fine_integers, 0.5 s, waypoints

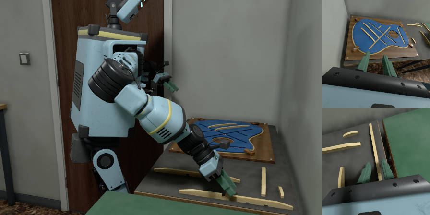R 204 -660 889, 50 -43 -75, -64 -77 1, 31. L 389 137 1060, 47 -66 -58, -82 -57 -1, 36. Base. Camera -332 -1340 1360, 39 89 -24, 92 -40 0
20378,-66004,88905,25688,-9227,9584,3082,38949,13682,106049,21955,-11469,11279,3612,0,0,0

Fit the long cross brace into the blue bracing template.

20990,-66636,87630,25642,-9226,9702,3082,38956,13674,106043,21950,-11481,11303,3612,-24,0,-2
